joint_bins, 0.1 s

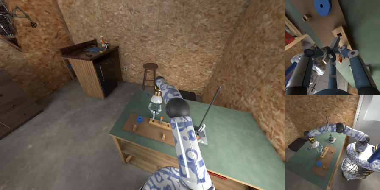R joints -27 53 -5 54 12 94 81, 520 253 963, -38 -1 -93, 47 -86 -18, 10, tips 0 -14 146, 9 5 144, -12 8 146. Torso joints 523. Base. Camera 21 179 1558, 72 25 -64, 33 -94 0

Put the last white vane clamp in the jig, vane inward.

127 122 128 138 126 125 123 0 128 128 128 128 128 128 128 128 128 128 128 128 128
